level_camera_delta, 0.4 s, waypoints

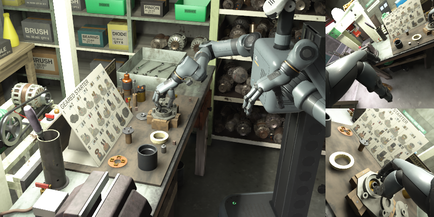R 1 943 1683, -3 100 0, -100 -3 -9, 23, tips 17 27 123, 25 67 125, 6 66 124, -13 41 66. L 330 672 1193, 0 100 -1, 100 0 8, 96, tips 17 13 122, 29 -106 123, 6 -107 125, -18 -107 121. Base. Camera 1848, 0 49 87, 100 1 0

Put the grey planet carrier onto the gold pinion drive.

R395476390500490499537t500482500i501519500m500519500r500500500 L500500500 B500500500
